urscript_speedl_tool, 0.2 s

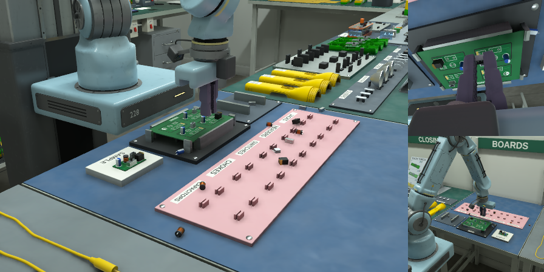R 11 251 744, 0 100 -1, -55 0 -84, 8. Base. Camera 319, 0 38 92, 100 0 0

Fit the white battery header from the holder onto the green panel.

speedl(in_tool([-0.204, -0.003, 0.009, 0.00, -0.01, -0.02]), a=5)
rq_move(255)
set_base([0.000, 0.000, 0.00])
